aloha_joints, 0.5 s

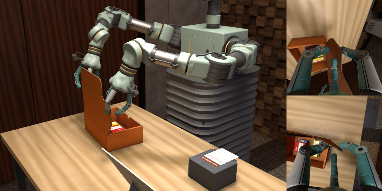R joints 115 38 -116 97 -110 73 -27, 610 -208 192, 40 6 -92, -37 -90 -22, 33, tips 0 -25 147, 21 13 146, -21 12 146. L joints 92 26 -79 78 109 -95 -73, 655 96 193, 34 -22 -92, 87 45 21, 31, tips 0 24 146, 20 -11 146, -20 -11 146. Torso joints 297. Base. Camera 1233 1084 657, -56 -76 -34, -80 59 -1
[1.599, 0.446, -1.381, 1.369, 1.911, -1.653, -1.281, 0.22, 0.000, 0.024, 0.146, 0.020, -0.011, 0.146, -0.020, -0.011, 0.146, 2.010, 0.669, -2.028, 1.694, -1.924, 1.268, -0.471, 0.23, 0.000, -0.025, 0.147, 0.021, 0.013, 0.146, -0.021, 0.012, 0.146, 0.297, 0.000, 0.000, 0.000]

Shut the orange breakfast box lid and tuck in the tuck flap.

[1.681, 0.418, -1.518, 1.488, 1.849, -1.680, -0.668, 0.16, 0.000, 0.020, 0.144, 0.015, -0.009, 0.144, -0.015, -0.008, 0.144, 2.024, 0.623, -2.044, 1.711, -1.986, 1.329, -0.272, 0.16, 0.000, -0.019, 0.144, 0.014, 0.008, 0.143, -0.014, 0.008, 0.143, 0.297, 0.000, 0.000, 0.000]
